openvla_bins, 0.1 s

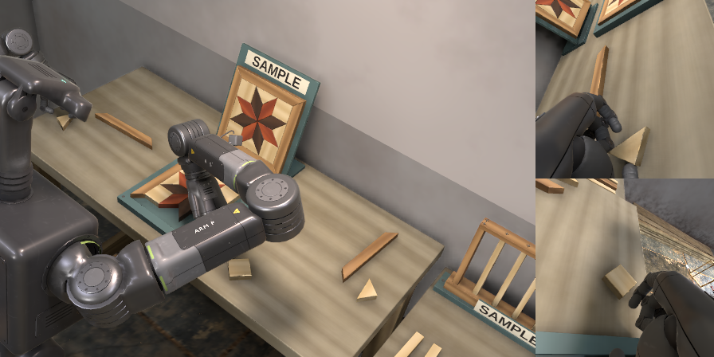R -116 116 1387, -6 72 69, 46 64 -62, 33, tips 15 13 109, 15 80 110, 6 44 74, -10 41 66, -22 39 60. L -554 -167 1668, -10 74 67, -97 -21 9, 25, tips 16 -19 106, 16 -75 108, 6 -43 74, -9 -40 66, -21 -39 59. Base. Camera 1074, 10 -74 -67

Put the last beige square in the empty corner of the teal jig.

137 137 121 127 138 137 89 128 128 128 128 128 128 128 128 128 128 128 128 128 128 128 128 128 128 128 128 128 68 128 128 128 128 128 128 128 128 128 128 128 128 128 128 128 128 128 128
